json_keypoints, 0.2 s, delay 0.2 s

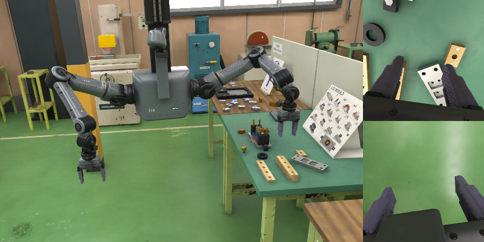R 363 -393 782, 0 0 -100, 0 -100 0, 94. L 395 586 942, 6 -2 -100, 4 100 -2, 60. Base. Camera 1716 -106 1574, -93 11 -36, 14 99 -4
{"right": {"points": [362.9, -393.3, 902.5, 362.9, -336.4, 782.4, 362.9, -450.4, 782.5]}, "left": {"points": [387.7, 588.9, 1061.8, 396.7, 625.9, 941.1, 393.5, 545.9, 942.9]}, "base": [0.0, 0.0, 0.000]}

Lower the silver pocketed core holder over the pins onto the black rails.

{"right": {"points": [362.9, -393.4, 902.3, 362.9, -336.4, 782.3, 362.9, -450.4, 782.3]}, "left": {"points": [453.8, 617.0, 1033.6, 445.0, 662.9, 913.0, 470.2, 570.0, 914.3]}, "base": [0.1, 0.0, 0.000]}
